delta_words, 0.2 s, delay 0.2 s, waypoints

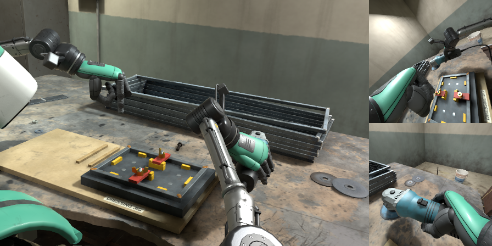R 188 388 765, 13 83 54, 97 0 -24, 41, tips 17 18 124, 20 77 126, 3 70 125, -12 66 121, -27 87 110. L -140 277 809, 34 94 6, -92 34 -18, 0, tips 21 -44 80, 17 -48 125, 6 -44 74, -10 -40 66, -23 -38 60. Base. Camera 500, 2 35 94, 100 -7 0

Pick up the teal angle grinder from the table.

R left 25 up 33 near 7 ccw 11 close 15t503547481i500472493m501486495r500498499l500498500 L left 1 near 1 tipaway 0t500500500i500500500m500501500r500500500l500500500 B500500500
